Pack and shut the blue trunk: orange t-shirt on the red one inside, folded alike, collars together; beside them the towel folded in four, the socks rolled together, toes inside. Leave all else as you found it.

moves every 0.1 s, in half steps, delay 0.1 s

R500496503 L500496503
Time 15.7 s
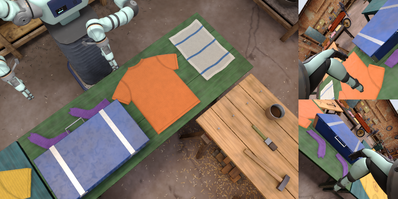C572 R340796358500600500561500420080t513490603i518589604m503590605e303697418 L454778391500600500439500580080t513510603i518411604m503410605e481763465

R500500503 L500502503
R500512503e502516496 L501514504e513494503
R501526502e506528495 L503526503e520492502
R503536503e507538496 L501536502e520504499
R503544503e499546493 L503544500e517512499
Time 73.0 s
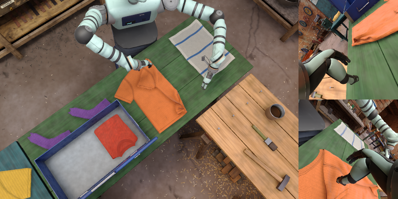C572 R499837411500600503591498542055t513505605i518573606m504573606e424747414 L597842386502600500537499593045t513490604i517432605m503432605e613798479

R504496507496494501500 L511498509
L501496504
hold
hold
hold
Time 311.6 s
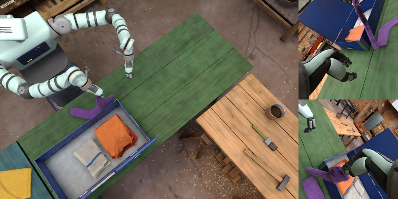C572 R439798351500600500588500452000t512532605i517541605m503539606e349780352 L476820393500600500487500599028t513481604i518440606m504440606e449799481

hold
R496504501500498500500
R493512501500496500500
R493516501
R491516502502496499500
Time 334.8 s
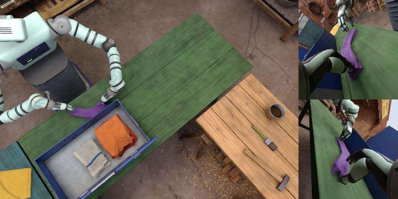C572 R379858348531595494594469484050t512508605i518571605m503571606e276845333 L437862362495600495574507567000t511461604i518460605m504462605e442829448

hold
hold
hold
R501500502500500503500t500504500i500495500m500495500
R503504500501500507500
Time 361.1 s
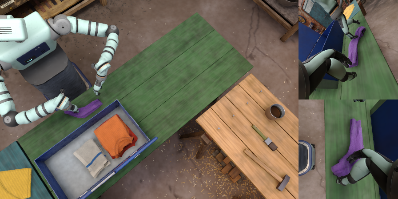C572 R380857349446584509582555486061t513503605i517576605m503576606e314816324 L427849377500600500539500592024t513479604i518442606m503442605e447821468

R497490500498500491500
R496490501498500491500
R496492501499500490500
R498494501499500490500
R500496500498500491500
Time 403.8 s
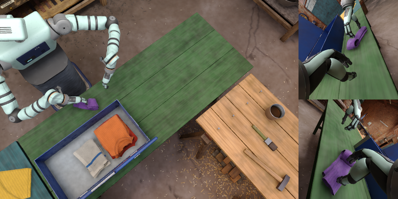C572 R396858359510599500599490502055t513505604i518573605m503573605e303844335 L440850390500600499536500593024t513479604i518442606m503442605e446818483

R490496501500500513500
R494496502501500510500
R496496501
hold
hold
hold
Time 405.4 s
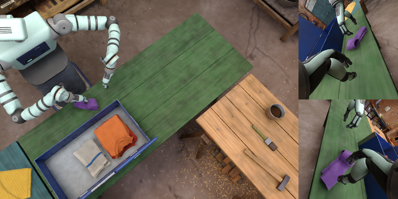C572 R397851359484599500599516502048t512509604i518570605m503570605e317829331 L440850390500600499536500593024t513479604i518442606m503442605e446817483

R520492502499500514500
R524492501499500514500
R527492501499500514500
R525494502500500516500
R527494501500500516500
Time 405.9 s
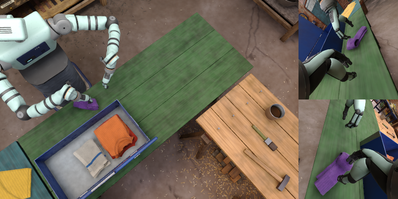C572 R404849360470595499595530502048t513509604i518570605m503570605e328821334 L440850390500600499536500593024t513479604i518442606m503442605e446817483

R527496501499500514500
R527498501499500514500
R528498502499500514500
R528502502500500513500
R530506501499500511500
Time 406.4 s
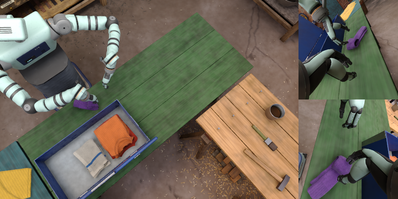C572 R412849360455589499589545502048t513509604i518570605m503570605e339814342 L440850390500600500536500593024t513479604i518442606m503442605e446817483

R527510501499500511500
R523512502499500511500
R518514503499500511500
R511516501499500511500
R506518500498500510500
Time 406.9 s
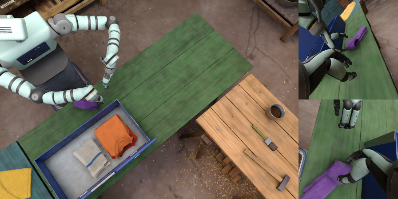C572 R419854360444583499583556502048t513509604i518570605m503570605e350808355 L440850390500600500536500593024t513479604i518442606m503442605e446817483

R500518500498500507500
R496518501500500506500
R496510501
hold
hold
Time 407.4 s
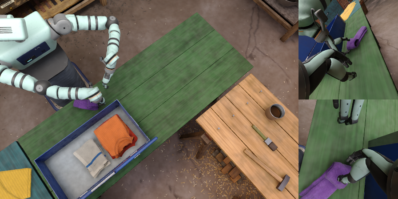C572 R420858360439579499579561502048t513509604i518570605m503570605e356804366 L440850390500600499536500593024t513479604i518442606m503442605e446817483

hold
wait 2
R491498502499500498500
R488502502e492506478
R487504500500500497500e492504478
R489504499e492506484
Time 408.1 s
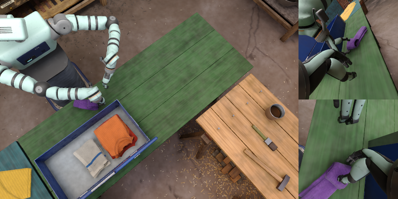C572 R420859360440580498580560501048t513509604i518570605m503570605e355805363 L440850390500600499536501593024t513479604i518442606m503442605e446818483

R488502502e494504490
R491502502500500497500e496504493
Re499500498
hold
hold
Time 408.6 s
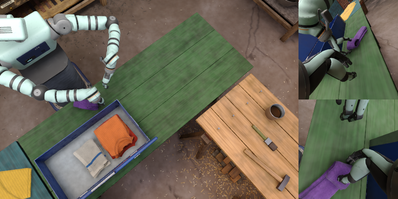C572 R419861360442581498581558502048t513509604i518570605m503570605e352807359 L440850390500600499536501593024t513479604i518442606m503442605e446817483

hold
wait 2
R493496501
hold
hold
R494496502
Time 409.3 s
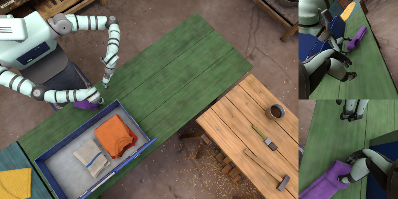C572 R419861360442581498581558502048t513509604i518570605m503570605e352807358 L440850390500600499536500593024t513479604i518442606m503442605e446817483

hold
hold
Rt500503500i500496500m500497500
R494498500t500509500i500491500m500491500
R493500501500500503500t500512500i500488500m500488500
R493500501t500511500i500488500m500488500e507490512
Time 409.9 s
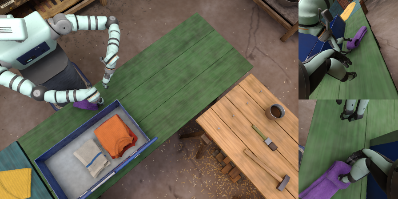C572 R419861360441581498581559502038t513514605i518564605m503565605e352807358 L440850390500600499536500593024t513479604i518442606m503442605e446817483

R494500502t500502500i500498500m500498500e508488506
R494498500500500503500t500504499i500498500m500499500e507492512
R494498500t500508498i500495499m500498499e508496516
R496498501t500510498e508496516
R494498502500500503500e507496520
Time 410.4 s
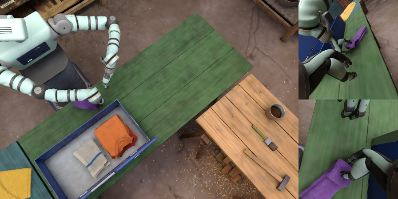C572 R418862360439579498579561502019t513524604i518555605m503558605e353805360 L440850390500600499536500593024t513479604i518442606m503442605e446818483

R491500502t500505499i500497499m500497500e507498518
R493500501500500503500i500497499e507498515
R493500501m500497500e508496519
R493500501500500503500t500503500i500497500e507500520
R493498501e507498520
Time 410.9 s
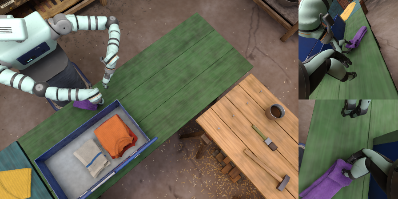C572 R418863360437578498578563502011t513529603i518551604m503554604e355804363 L440850390500600499536501593024t513479604i518442606m503442605e446818483

Rt500504499i500497500m500498500
Rt500505499i500496499m500497500
Rt500503499
Rt500501500i500498500m500499500
hold
Rt500502500m500499500
Rt500507498i499495498m500497499
R493494501t500508498i499494498
Rm500497499
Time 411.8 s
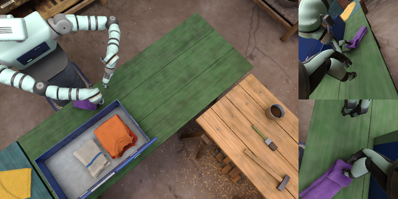C572 R418863360436577498577564501008t513530604i517549605m503551605e355803365 L440850390500600499536501593024t513479604i518442606m503442605e446817483

hold
R494494502500500494500t501508497
R491492502500500487500m501497499
R489490499500500484500i500494498
R489490499501500483500
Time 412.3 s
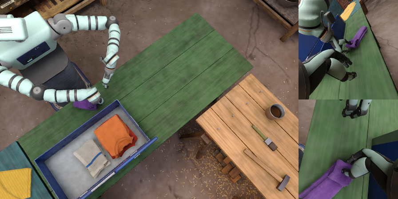C572 R418862360441581498581559501007t513530603i517549605m503550604e352803358 L440850390500600499536501593024t513479604i518442606m503442605e446817483

R491490502503500482500t500507498
R491490502502500480500
R491490502500500479500
R490490501500500479500
R492490499502500480500
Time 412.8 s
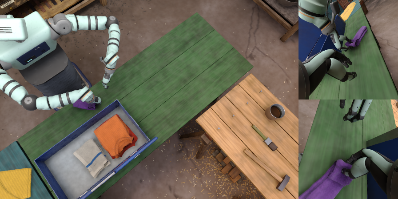C572 R417861360457590498590543502007t513530603i517549605m504550604e344802343 L440850390500600499536501593024t513479604i518442606m503442605e446817483

R492490499500500479500
R490490501501500476500
R489490499501500476500
R489490499501500476500
R489492499502500475500
